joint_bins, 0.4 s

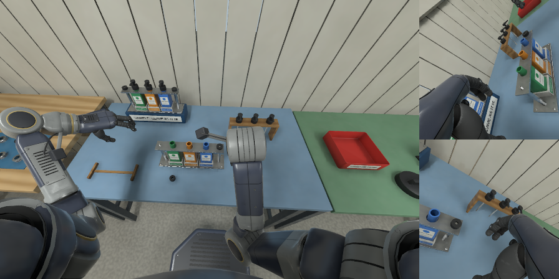R joints -57 29 22 123 -43 -115 20, 389 -72 219, 1 1 -100, 96 -27 1, 70, tips 15 4 124, 24 89 125, 6 89 126, -10 40 66, -21 39 60. L joints 63 38 -22 98 73 -105 -64, 444 346 230, 33 -11 -94, -51 81 -27, 71, tips 15 -4 124, 24 -89 126, 6 -90 126, -10 -41 66, -22 -39 60. Torso joints 609. Base. Camera 102 3 662, 61 3 -79, 5 -100 0

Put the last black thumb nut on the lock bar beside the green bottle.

128 128 128 128 128 128 128 187 128 128 128 128 128 128 128 128 128 128 128 128 128 128 128 128 128 128 128 128 128 128 188 128 128 128 128 128 128 128 128 128 128 128 128 128 128 128 128 109 117 128
